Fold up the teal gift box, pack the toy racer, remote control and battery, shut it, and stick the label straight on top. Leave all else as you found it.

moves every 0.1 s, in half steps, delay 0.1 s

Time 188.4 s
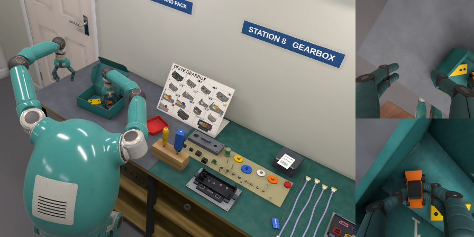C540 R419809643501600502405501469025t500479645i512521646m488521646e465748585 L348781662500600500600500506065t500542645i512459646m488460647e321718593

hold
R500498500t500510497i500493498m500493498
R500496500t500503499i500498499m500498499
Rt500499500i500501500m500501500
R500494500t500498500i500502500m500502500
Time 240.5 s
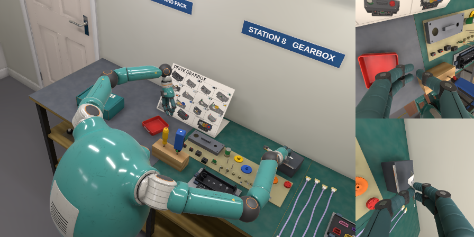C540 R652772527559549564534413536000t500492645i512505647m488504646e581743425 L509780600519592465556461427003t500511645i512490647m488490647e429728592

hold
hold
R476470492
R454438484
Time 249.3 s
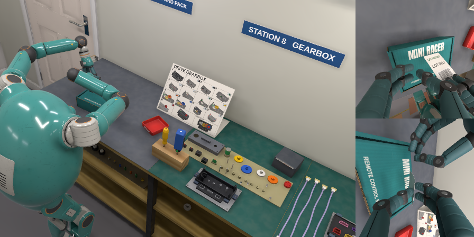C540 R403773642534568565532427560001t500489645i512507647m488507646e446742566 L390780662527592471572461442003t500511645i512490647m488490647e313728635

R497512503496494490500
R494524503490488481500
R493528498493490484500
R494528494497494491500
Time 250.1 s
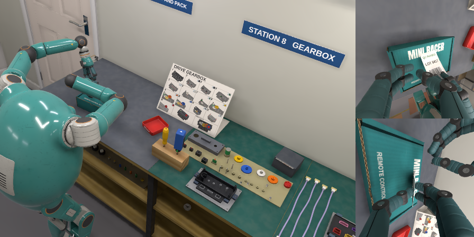C540 R400782640537568564520427565001t500489644i512507647m488507646e444745566 L390780662527592471572461442003t500511645i512490647m488490647e313728635

R492524486
R493524487
R495524489
R496520490t500500501
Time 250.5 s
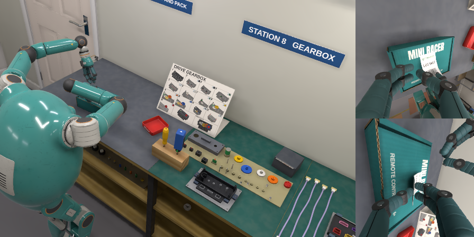C540 R399787636537568564520427565001t500489644i512507647m488507646e443749565 L390780662527592471572461442003t500511645i512490647m488490647e313728635

R497514494
hold
hold
hold
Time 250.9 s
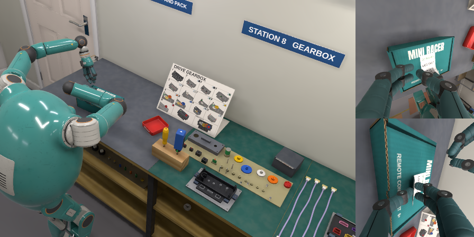C540 R398789635537568564520427565001t500489645i512507647m488507646e443750565 L390780662527592471572461442003t500511645i512490647m488490647e313728635

hold
hold
R501498501
hold
hold
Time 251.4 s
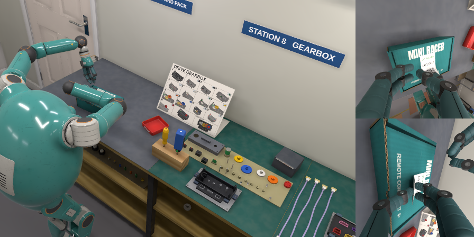C540 R398789636537568564520427565001t500489645i512507647m488507646e443750565 L390780662527592471572461442003t500511645i512490647m488490647e313728635

hold
L526508484504494518500
L550516466506486538500
Rt500500499 L566520456508484545500
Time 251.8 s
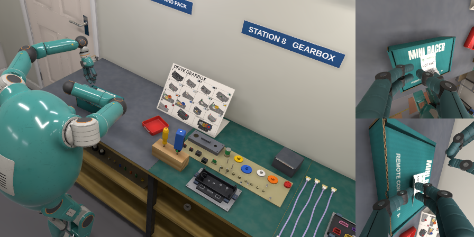C540 R398789636537568564520427565001t500489645i512507647m488507646e443750565 L393782659519594473576468444003t500511645i512490647m488490647e321727636

L563520459508484545500
L552524461506488538500
L542528465505490528500
L529532469501494516500
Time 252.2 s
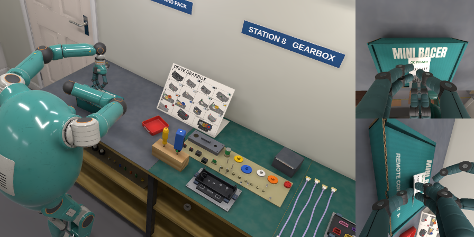C540 R398789636537568564520427565001t500490644i512507647m488507646e443750565 L403786652495597478587494451003t500511645i512490647m488490647e338727635

L517532475
L507530485500500500500
L502524493
L500520497
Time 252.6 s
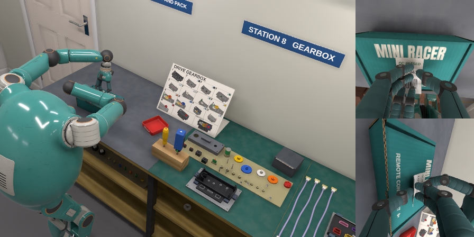C540 R398789636537568564520427565001t500489644i512507647m488507646e443750565 L407792646488597478588500453003t500511645i512490647m488490647e344730634

L499522499
L500522497
Rt500500501
Li500497503
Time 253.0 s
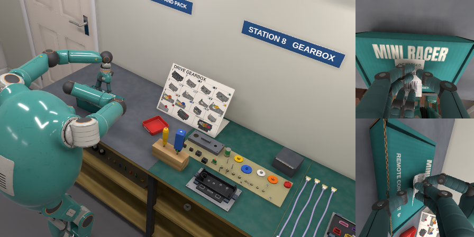C540 R398789635537568564520427565001t500489644i512507647m488507646e443750565 L407793646489597480589501453003t500511645i512492644m488490647e344730634

Li500495503
Rt500496500i500506500m500506500 Lt500497499i500498502m500503499
Rt500491500i500510500m500510500 Lt500493498i500501501m500505498
R501496501t500489500e501490504 Lt500491496i500504500m500507497
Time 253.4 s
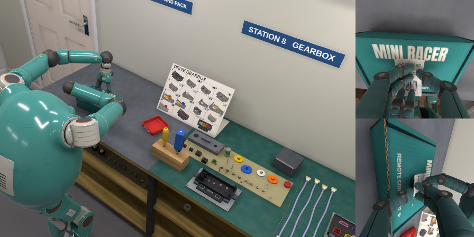C540 R398789635537568564520427565005t500487645i512510647m488510646e443750565 L407793646489597480589501454001t500510645i512491644m488492646e344730634

R501494501t500491500
R500494500t500494500 L503518497t500506502i500499503m500495501
R499494499 Lm500495502
R499494499t500501500 Li500498505
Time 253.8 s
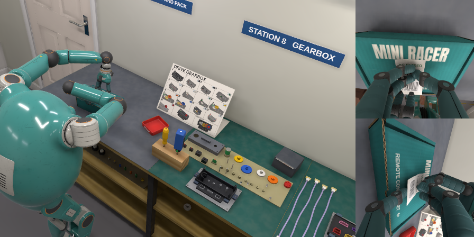C540 R398788635537568564520427565023t500477645i512517647m488517646e443749566 L407794646488597480589501454000t500505643i512493642m488494645e344730634

Rt500505500 Lt500504502i500497505
Lt500504502i500496506
Lt500503502i500494506
Li500493506
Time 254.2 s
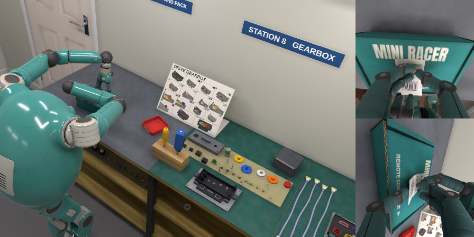C540 R398788635537568564520427565020t500480645i512517647m488517647e443748566 L407793646489597480589501454001t500510645i512493644m488490647e344730634

Lt500501500i500492506
Li500492506
Lt500499500i500491506
R503502503 Lt500499500
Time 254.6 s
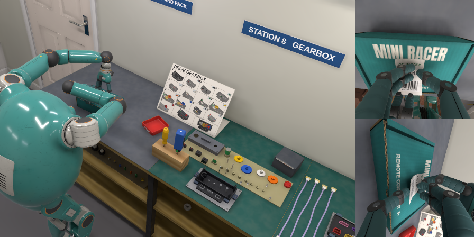C540 R398788635537568564520427565019t500481645i512517647m488517647e443748566 L407793646489597480589501454003t500512646i512493646m488490647e344730634

Li500490505
hold
Li500489505
Li500489505
R500500500 Li500488505
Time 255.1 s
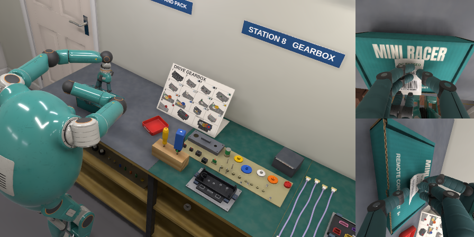C540 R398788635537568564520427565019t500481645i512517647m488517647e444749565 L407793646489597480589501453003t500511646i512492646m488490647e344730634

R496498493
R492498486
R490500481 Li500488506
R493500481 Li500487506
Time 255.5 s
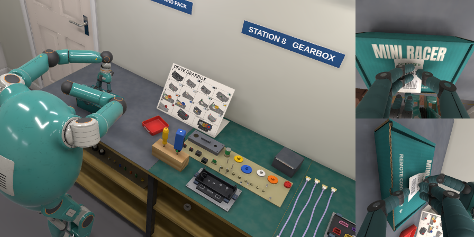C540 R397787632537568564520427565019t500481645i512517647m488517647e443749565 L408793646489597480588501453003t500511646i512491646m488490647e344730634

R500498480
R519492473 L492522497
R545484463 L480520491i500486506
R564476460e571492479 L472518485
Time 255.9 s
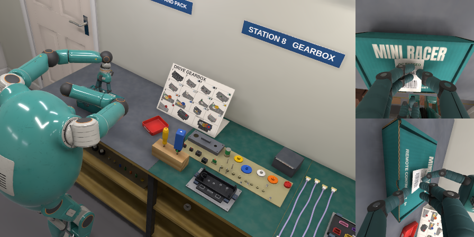C540 R399786627536568564520427565019t500481645i512517647m488517647e446750564 L407793646489597480588500453002t500511646i512493646m488490647e343730634

R577472459e580486473 L468516478
R583468462e583484465 L471514475i500482507
R593466464e587482455 L474516473i500481507
R598464466499502501500e589478448 L478516471i500481506
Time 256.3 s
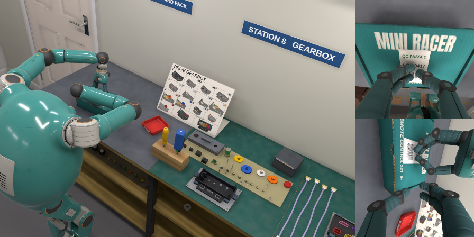C540 R418778617536567564520427565019t500481645i512517647m488517647e467747556 L402793642490597480588500453003t500511646i512492647m488490647e336730635

R600464468e587476441 L479518467
R575472475e565480452 L481518469i500483505
R538488488 L484518469
L492518472i500486504
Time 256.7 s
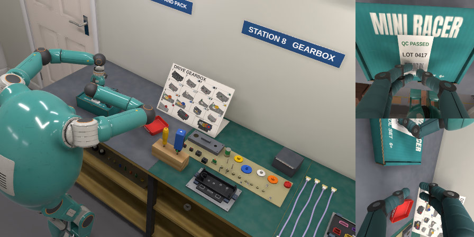C540 R434773611536568564521427565019t500481645i512517647m488517647e480743547 L400793637489598480588500453005t500511646i512488648m488490647e333729636

L506518475
L519518479i500489503
L522520482i500494503
L521520490i500501502
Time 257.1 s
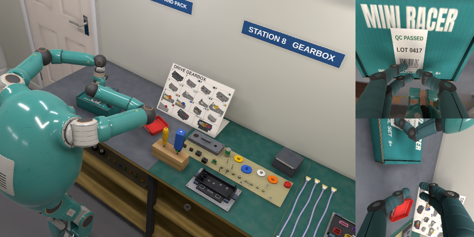C540 R433773611537568564521427565019t500481645i512517647m488517647e480743546 L402792634489598481588501453011t500511646i512475650m488490647e334729636

L517522506i500506501
L517522520i500511499
L518522530i500515498
L521522536i500518497
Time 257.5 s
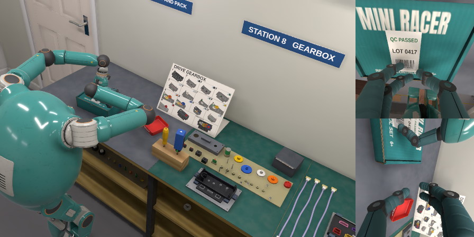C540 R433773610537568564521427565019t500481645i512517647m488517647e480743546 L405792636487597480589503454013t500511646i512471651m488490647e340730635

L521520533i500521496
L518520530i500521496
L516518529i500517496
L516516526i500514497
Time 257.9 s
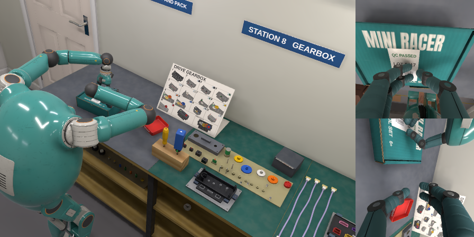C540 R433773611537568564521427565019t500481645i512517647m488517647e480743546 L408793641487597479589502454005t500511646i512487647m488490647e343730634

R503502503 Li500511497
Li500503500
Lt500501500i500499501
Li500497502
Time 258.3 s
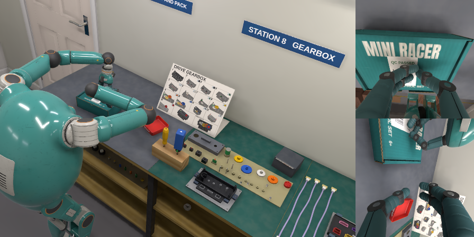C540 R434772611537568564521427565019t500481645i512517647m488517647e480743546 L410793644488597479588500453000t500510645i512500644m488490647e346731633

Li500495503
Li500493503
R500504500 Li500491504
Li500489504
R500504500 Li500487505
Li500486505
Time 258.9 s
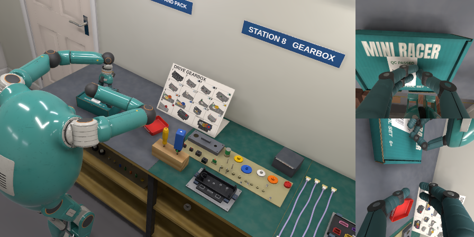C540 R433773611537568564521427565019t500481645i512517647m488517647e480743546 L410793644489597479588500453000t500511645i512498643m488490647e346731633

Lt500501501i500485506
Rt500496500i500504499m500505500 L497506503t500505501i500480506m500496500
Rt500487500i500513499m500513500 L496482501t500514500i500469505m500487500
Rt500484500i500516500m500517500 L491456503t500518499i500465503m500483500
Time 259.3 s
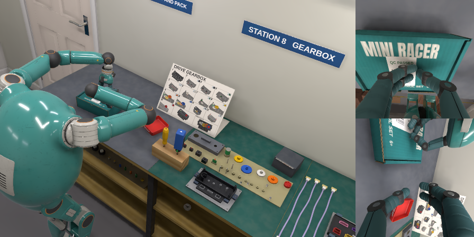C540 R434773611537568564521427565023t500479645i512519646m488519647e480743546 L410793644489597479588500453006t500514646i512492645m488488647e346730634

Rm500513500 L479442507t500513499i500477499m500486500
Ri500507500 L460442513i500497498
L429452524t500502500i500506499
L405458531i500508500
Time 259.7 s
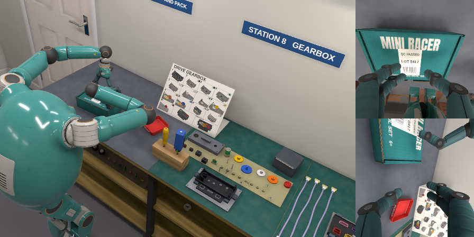C540 R434773611537568564521427565052t500465645i512533647m488534647e480743546 L404781646489597479588500453042t500529645i512466647m488473647e337724635

R499502501 L393462533i500505500
L393462533
L393462536
L402464534
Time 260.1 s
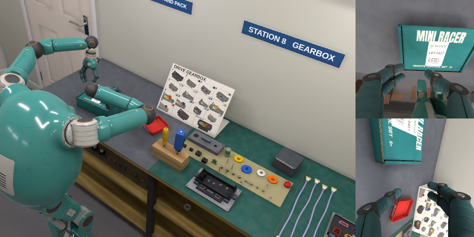C540 R433773611537568564521427565053t500465645i512534646m488534647e480743546 L384774652489597479588500453040t500529645i512472647m488472647e322720636

L439478520
L479494507
hold
hold
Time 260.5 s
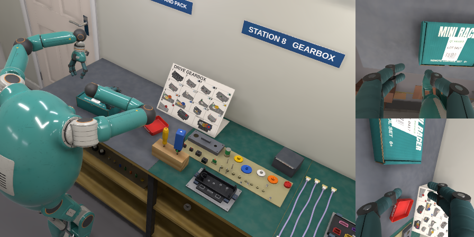C540 R433773611537568564521427565053t500465645i512534646m488534647e480743546 L370768657489597478588500453040t500529645i512472647m488472647e311717635

hold
L500500500
R499500499
R499500499
hold
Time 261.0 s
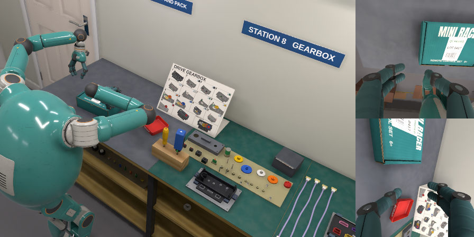C540 R433773611537568564521427565053t500465645i512534646m488534647e480743546 L371768657489597478588500453040t500529645i512472647m488472647e311717635

hold
R500500500
hold
hold
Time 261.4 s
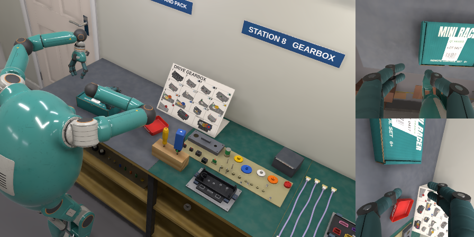C540 R433773611537568564521427565053t500465645i512534646m488534647e480743546 L371768657489597478588500453040t500529645i512472647m488472647e311717635

hold
hold
hold
hold
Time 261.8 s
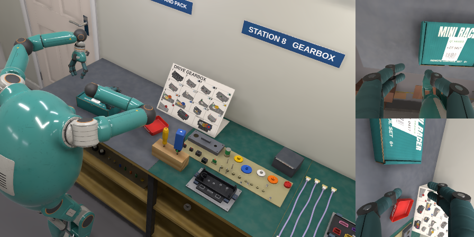C540 R433773611537568564521427565053t500465645i512534646m488534647e480743546 L371768657489597478588500453040t500529645i512472647m488472647e311717635

done
